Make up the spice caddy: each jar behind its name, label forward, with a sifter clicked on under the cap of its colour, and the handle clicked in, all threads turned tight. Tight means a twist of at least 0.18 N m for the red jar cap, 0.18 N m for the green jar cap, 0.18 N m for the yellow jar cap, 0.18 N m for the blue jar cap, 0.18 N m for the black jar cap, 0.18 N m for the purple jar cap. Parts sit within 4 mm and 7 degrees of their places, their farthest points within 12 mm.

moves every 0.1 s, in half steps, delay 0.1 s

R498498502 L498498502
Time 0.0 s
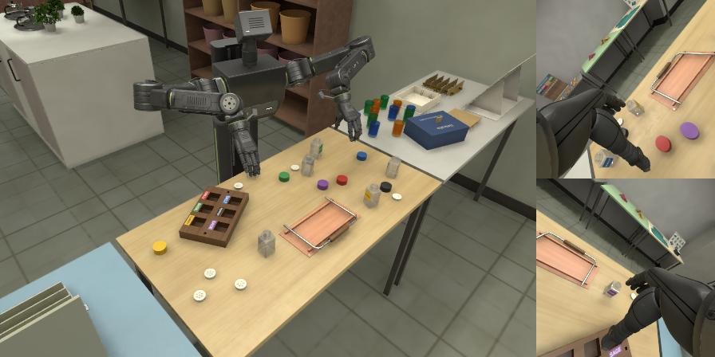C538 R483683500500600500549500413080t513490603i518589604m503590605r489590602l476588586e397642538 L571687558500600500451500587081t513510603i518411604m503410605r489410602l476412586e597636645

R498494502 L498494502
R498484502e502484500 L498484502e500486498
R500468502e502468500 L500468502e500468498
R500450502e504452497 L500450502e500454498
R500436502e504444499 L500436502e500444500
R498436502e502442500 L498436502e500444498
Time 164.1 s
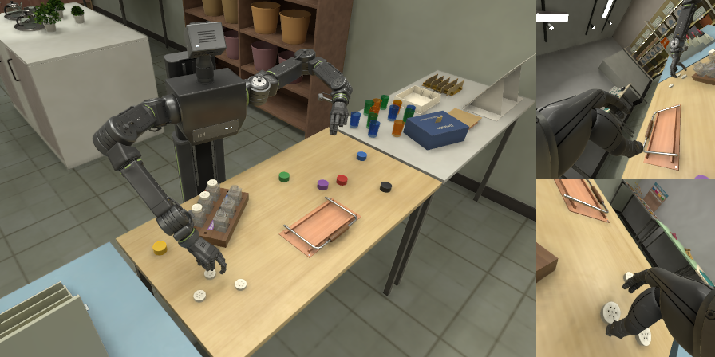C538 R454738437500600500595500468055t513507605i520574605m505575605r491533556l482533550e388648482 L559683553490586451516550585049t513492605i520430605m505430605r492466555l483468550e540657662

Rt501520498i499488500m500487499r500501498l501500499e522496500
Rt500501500i500498500m500497500r500501500l501500500
hold
Rl500500501
Rm500501500
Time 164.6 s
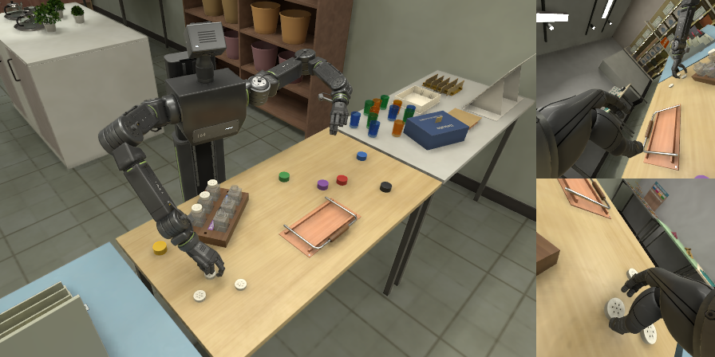C538 R453739436500600500595500467049t513509605i520571606m505571605r491534556l482533550e391647482 L559683554490586451516550585049t513492605i520430605m505430605r492466555l483468550e540657662

Rt500498500
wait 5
R498498502
R498490502
R498480502
R498464500
R498452500e492472510
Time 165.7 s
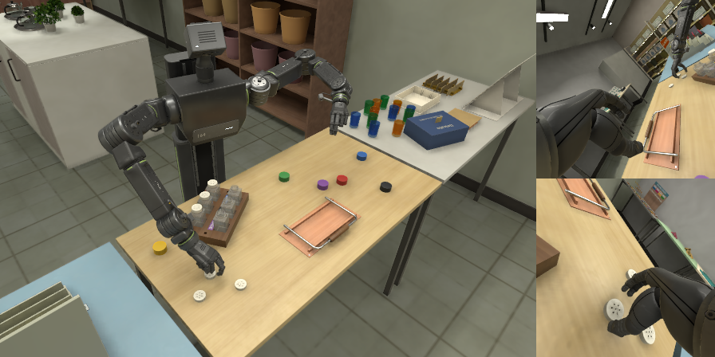C538 R453737436500600500595500467051t513507605i520571606m505571605r491534556l482533550e391645483 L559683553490586451516550585049t513492605i520430605m505430605r492466555l483468550e540657662

R498452502
R498460502
R498474502
hold
hold
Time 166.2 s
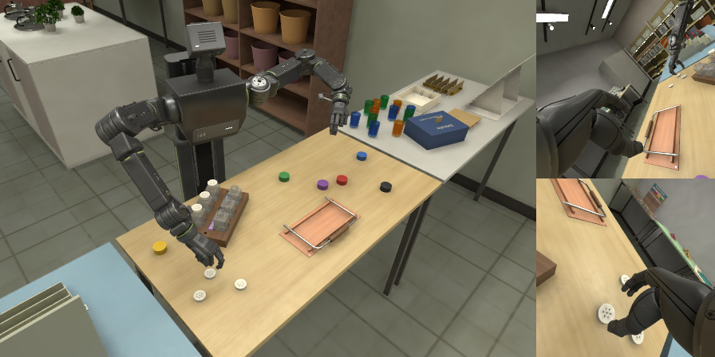C538 R453730437500600500595500467051t513507605i520571606m505571605r491534556l482533550e389641484 L559683554490586451516550585049t513492605i520430605m505430605r492466555l483468550e540657662

R498498500
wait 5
R498506500
R498514500
R498528500
R498542500
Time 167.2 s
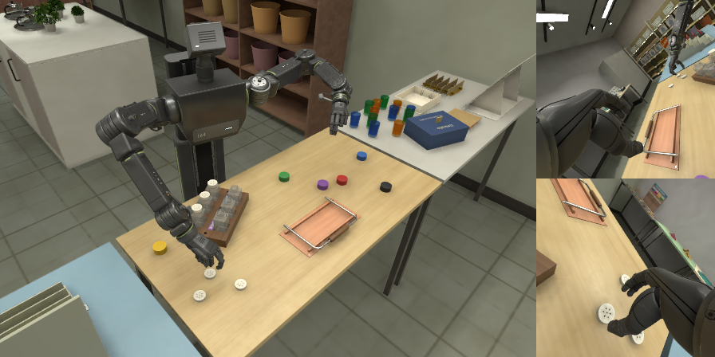C538 R453732436500600500595500467051t513507605i520571606m505571605r491534556l482533550e390642484 L559683554490586451516550585049t513492605i520430605m505430605r492466555l483468550e540657662

R498550500
R498542500
R496528501
hold
hold
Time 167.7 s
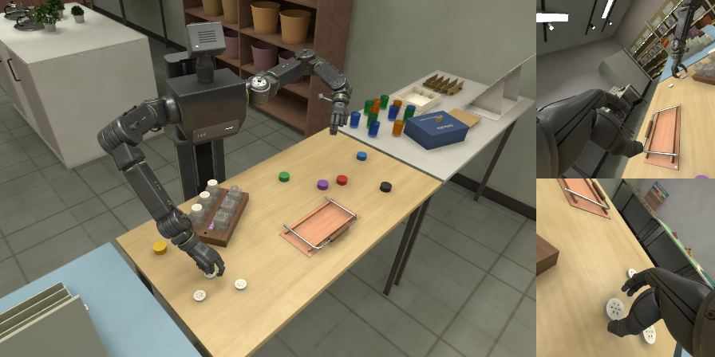C538 R453739436500600500595500467051t513507605i520571606m505571605r491534556l482533550e390648482 L559683553490586451516550585049t513492605i520430605m505430605r492466555l483468550e540657662

R498500502
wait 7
R498496500
R498490500
R498480500
R498464502
